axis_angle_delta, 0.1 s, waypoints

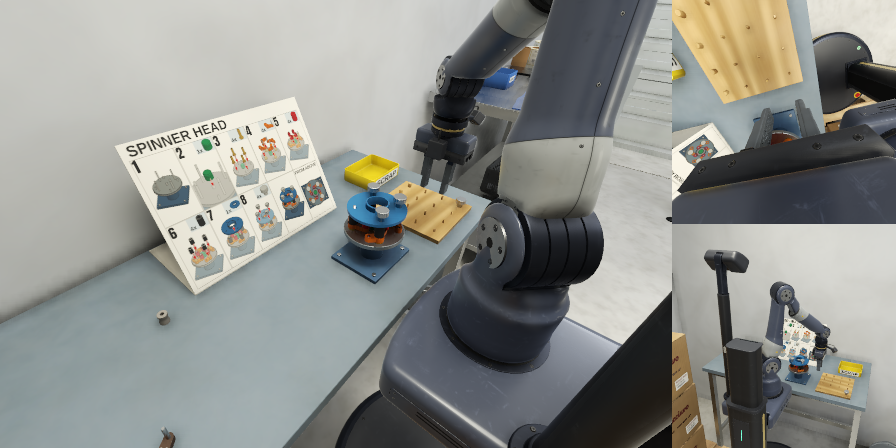R 290 -219 947, 0 0 -100, -100 -2 0, 34. Base. Camera 43 424 1314, 51 -62 -60, -76 -65 3

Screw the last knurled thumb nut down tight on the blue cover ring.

position: -0.2 -2.9 -1.0; rotation: -0.05 0.00 1.00 9.8
base: 0.0 0.0 0.0
